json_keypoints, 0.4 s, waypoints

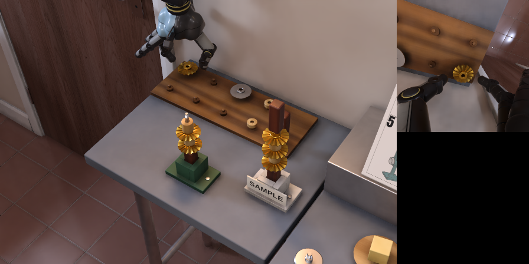R 779 8 920, 9 4 -99, -35 94 0, 67, tips 0 -46 176, 30 125 157, 0 44 178, -30 123 158. Camera -74 -903 1952, 48 50 -73, 68 -73 -6
{"arm": {"points": [767.6, 2.9, 1039.4, 793.8, -33.4, 919.8, 763.5, 48.6, 920.2], "thumb": [0.0, -46.3, 175.7], "index": [30.3, 124.8, 156.9], "middle": [0.0, 44.4, 178.1], "ring": [-30.3, 123.1, 158.5]}}

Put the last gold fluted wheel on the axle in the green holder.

{"arm": {"points": [767.7, 3.7, 1015.7, 792.5, -27.8, 896.3, 766.2, 43.3, 896.3], "thumb": [0.0, -40.1, 175.7], "index": [30.3, 124.0, 157.3], "middle": [0.0, 37.9, 178.1], "ring": [-30.3, 124.8, 157.3]}}
